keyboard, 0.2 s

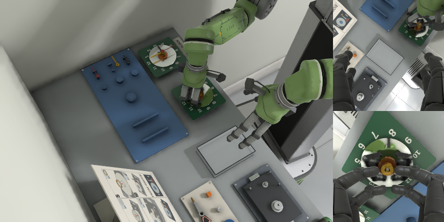R 94 1017 638, 0 100 0, -31 0 -95, 24, tips 18 -22 130, 18 18 130, -18 12 128, -18 -11 128. L 211 842 453, -39 91 14, 38 2 93, 126, tips 18 74 147, 18 -74 147, -18 -74 147, -18 74 147. Base. Camera 1054, 1 87 49, 100 -1 0

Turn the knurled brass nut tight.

R> d1 s7 q25 x2 thumb 0 3 0 middle 0 3 1 ring 0 -4 1
